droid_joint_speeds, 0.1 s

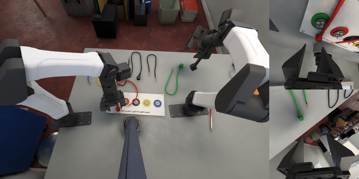R joints -21 -25 128 44 70 13, 321 -325 135, 61 14 -78, 32 85 41, 75. L joints 66 0 124 69 53 -109, 87 72 52, -62 -9 -78, 16 -99 -2, 51. Camera -99 -5 624, 43 -4 -90, -8 -100 0

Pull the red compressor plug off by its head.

[0.00, 0.00, 0.00, 0.00, 0.00, 0.00, 0.00, -0.14, -0.60, -0.07, 0.48, -0.02, 0.28, 0.00]
